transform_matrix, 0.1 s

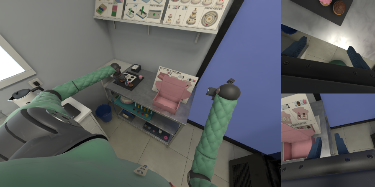R 775 -162 353, 69 0 -72, 0 -100 0, 35. L 726 619 181, 25 0 -97, 17 -98 5, 110. Base. Head 30 46. Camera 131 47 840, 60 34 -72, 50 -87 0
right matrix: 0.722 -0.001 0.692 0.775 -0.002 -1.000 0.001 -0.162 0.692 -0.003 -0.722 0.353; gripper: 0.035
left matrix: 0.953 0.167 0.253 0.726 0.173 -0.985 -0.002 0.619 0.249 0.046 -0.967 0.181; gripper: 0.110
base: 0.000 0.000 0.000
head: 0.519 0.798

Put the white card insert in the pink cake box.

right matrix: 0.722 -0.001 0.692 0.775 -0.003 -1.000 0.001 -0.162 0.692 -0.002 -0.722 0.353
left matrix: 0.953 0.167 0.254 0.726 0.173 -0.985 -0.002 0.619 0.249 0.046 -0.967 0.182
base: -0.009 0.036 -0.047
head: 0.517 0.799
